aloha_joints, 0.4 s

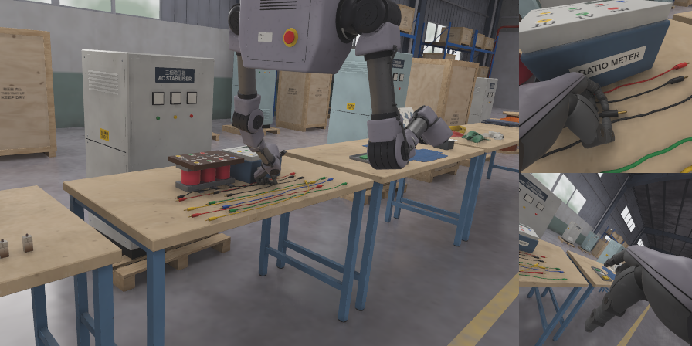R joints -3 13 112 63 -51 -45, 510 -172 283, 42 43 -80, 61 51 60, 72, tips 15 -12 123, 26 105 125, 5 44 74, -11 40 66, -27 38 60. L joints 10 8 41 -45 -31 132, 484 425 -1, 46 -14 -87, -8 -99 11, 6, tips 15 -28 107, 22 -55 110, 5 -43 74, -11 -40 66, -27 -38 60. Torso joints 710. Base. Camera -1001 -738 552, 74 62 -26, 65 -75 7
[0.169, 0.145, 0.707, -0.788, -0.535, 2.312, 0.07, 0.015, -0.028, 0.107, 0.022, -0.055, 0.110, 0.005, -0.043, 0.074, -0.011, -0.040, 0.066, -0.027, -0.038, 0.060, -0.049, 0.229, 1.962, 1.097, -0.884, -0.785, 0.75, 0.015, -0.012, 0.123, 0.026, 0.105, 0.125, 0.005, 0.044, 0.074, -0.011, 0.040, 0.066, -0.027, 0.038, 0.060, 0.710, 0.000, 0.000, 0.000]

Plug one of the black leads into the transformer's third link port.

[0.173, 0.143, 0.693, -0.805, -0.530, 2.332, 0.04, 0.015, -0.028, 0.109, 0.020, -0.049, 0.109, 0.005, -0.043, 0.074, -0.011, -0.040, 0.066, -0.027, -0.038, 0.060, -0.049, 0.230, 1.963, 1.097, -0.884, -0.784, 0.75, 0.015, -0.012, 0.123, 0.026, 0.104, 0.124, 0.005, 0.043, 0.075, -0.011, 0.040, 0.066, -0.027, 0.037, 0.061, 0.710, 0.000, 0.000, 0.000]
